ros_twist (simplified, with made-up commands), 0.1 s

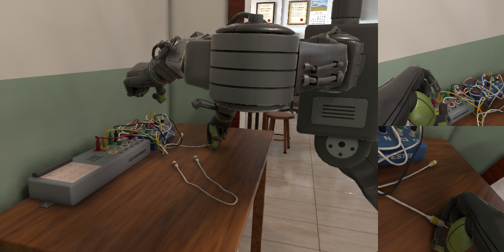R 401 -133 -5, 8 5 -100, 53 -85 0, 5, tips 18 32 106, 18 62 107, 6 43 74, -10 41 66, -22 39 60. L 460 181 218, 28 -58 -76, -92 6 -38, 13, tips 17 -27 107, 17 -67 108, 6 -43 74, -10 -40 66, -21 -39 59. Base. Camera 33 881 333, 40 -89 -23, -91 -41 1

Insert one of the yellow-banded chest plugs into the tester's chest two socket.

right_twist: {linear: {x: 0.000, y: 0.000, z: 0.000}, angular: {x: 0.00, y: 0.00, z: 0.00}}
right_gripper: {position: 0.003}
right_thumb: {thumb_x: 0.000, thumb_y: 0.000, thumb_z: 0.000}
right_index: {index_x: 0.000, index_y: 0.000, index_z: 0.000}
right_middle: {middle_x: 0.000, middle_y: 0.000, middle_z: 0.000}
right_ring: {ring_x: 0.000, ring_y: 0.000, ring_z: 0.000}
right_little: {little_x: 0.000, little_y: 0.000, little_z: 0.000}
left_twist: {linear: {x: 0.000, y: 0.000, z: 0.000}, angular: {x: 0.00, y: 0.00, z: 0.00}}
left_gripper: {position: 0.013}
left_thumb: {thumb_x: 0.000, thumb_y: 0.000, thumb_z: 0.000}
left_index: {index_x: 0.000, index_y: 0.000, index_z: 0.000}
left_middle: {middle_x: 0.000, middle_y: 0.000, middle_z: 0.000}
left_ring: {ring_x: 0.000, ring_y: 0.000, ring_z: 0.000}
left_little: {little_x: 0.000, little_y: 0.000, little_z: 0.000}
cmd_vel: {linear: {x: 0.000, y: 0.000}, angular: {z: 0.00}}
